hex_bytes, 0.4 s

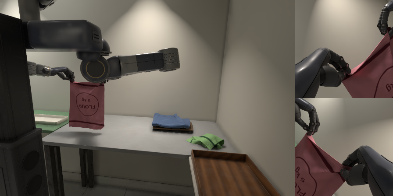R -294 127 1039, -33 75 58, -37 -67 65, 0, tips 13 49 120, 18 57 125, 4 54 124, -13 52 121, -28 54 109. L -493 118 1075, 43 74 51, -48 67 -57, 0, tips 13 -54 118, 25 -50 123, 4 -59 126, -13 -51 122, -27 -53 109. Base. Camera 1259, 0 21 98, 100 -2 0

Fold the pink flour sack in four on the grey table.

800800800800800800FFF800800800800800800800800800800800800800800800800800800800800800FFF800800800800800800800800800800800800800800800800800800
